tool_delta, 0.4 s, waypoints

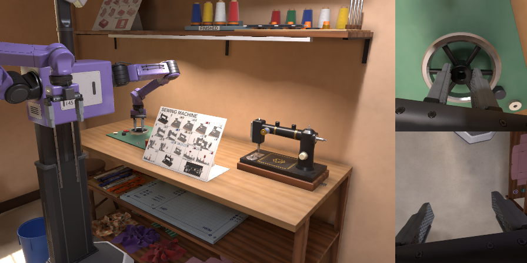R -444 290 1083, 0 100 0, 64 0 77, 94. L -364 581 1985, -1 100 0, -99 -1 -17, 33. Base. Camera 1445, 0 29 96, 100 -1 0

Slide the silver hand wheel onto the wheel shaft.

R499499501500500500500 L533458423466504535467 B500500500
